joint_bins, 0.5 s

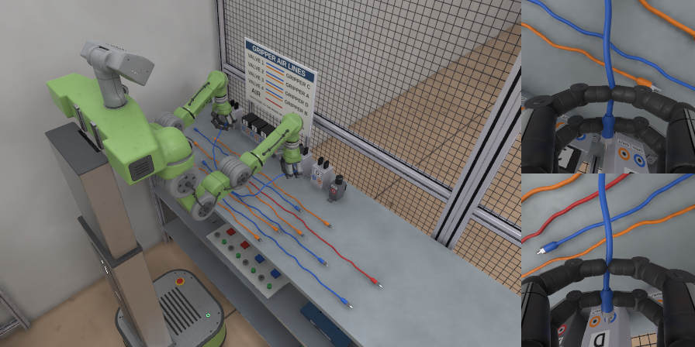R joints -3 19 65 24 118 145 57, 599 -191 95, -4 -8 -100, 39 92 -9, 0, tips 19 -8 129, 18 7 130, -18 10 128, -18 -13 129. L joints 9 17 62 34 67 -149 -12, 595 252 95, 0 -10 -99, -40 91 -10, 0, tips 19 8 130, 18 -4 128, -18 -11 128, -18 12 129. Torso joints 715. Base. Camera -299 -1001 1217, 49 54 -68, 75 -67 1

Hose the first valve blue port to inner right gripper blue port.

112 163 76 128 169 95 116 0 128 128 128 128 128 128 128 128 128 128 128 128 114 165 72 131 93 146 61 0 128 128 128 128 128 128 128 128 128 128 128 128 126 128 128 128
